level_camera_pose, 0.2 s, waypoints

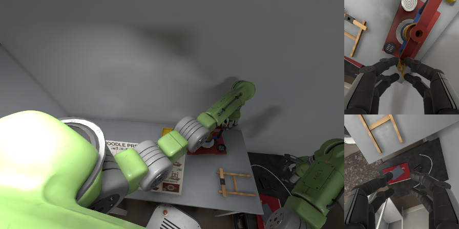R 541 659 176, 0 100 0, 48 0 88, 31, tips 18 -24 147, 18 23 147, -18 23 147, -18 -23 146. L 300 622 442, 1 100 0, -42 0 91, 9, tips 19 12 146, 18 -14 147, -18 -12 147, -18 13 147. Base. Head 28 50. Camera 848, 0 77 64, 100 0 0
R635665294500600500548500588031t500500500i500500500m500500500r500500500 L575656361501600500458500591009t500500500i500500500m500500500r500500500 B500500500 E500500

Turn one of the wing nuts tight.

Ri500501500 L575656361500600500506500600005i500504499r500498500 E499500
